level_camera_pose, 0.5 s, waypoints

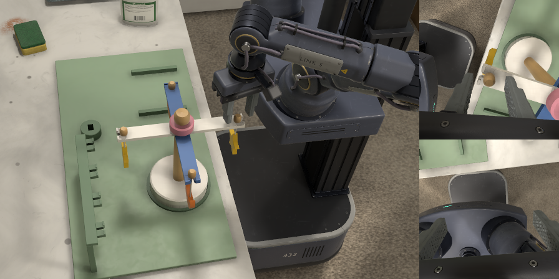R 65 885 1269, 0 100 0, -18 0 98, 110. L 123 970 835, 0 100 0, -90 0 -44, 40. Camera 1216, 5 78 62, 100 -7 0
R516721567500600500482500598110 L531743459500600500410500456040

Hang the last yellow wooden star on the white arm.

L537724460501600500411501455040
